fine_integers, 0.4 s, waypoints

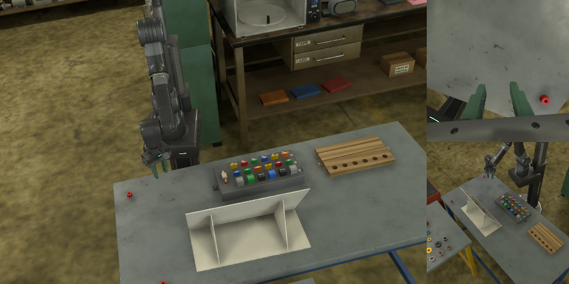R 445 5 120, 0 1 -100, 68 -73 0, 36. Base. Camera 1804 364 1406, -76 -7 -64, -2 100 -9
44525,454,12025,-29217,-11440,-104,3585,0,0,0

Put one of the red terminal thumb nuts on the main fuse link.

45693,-13564,10434,-27387,-15374,34,3585,-2,9,1
